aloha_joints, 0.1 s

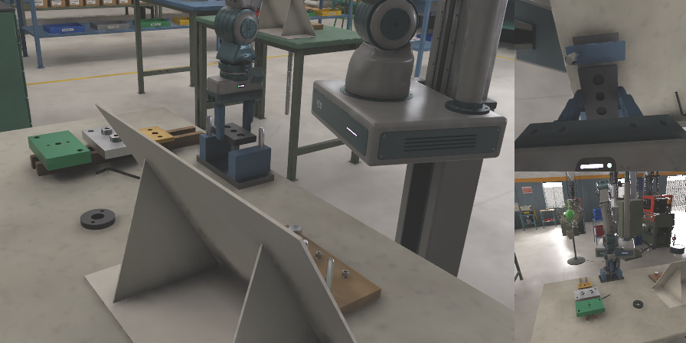R joints 6 28 12 137 -23 17 -84, 400 28 911, 1 -1 -100, 93 36 0, 56. Torso joints 590. Base. Camera 620 1087 1294, -23 -89 -40, -97 24 3
[0.097, 0.484, 0.212, 2.390, -0.398, 0.291, -1.464, 0.51, 0.590, 0.000, 0.000, 0.000]

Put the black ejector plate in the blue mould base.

[0.027, 0.493, 0.152, 2.397, -0.433, 0.268, -1.413, 0.40, 0.591, 0.000, 0.000, 0.000]
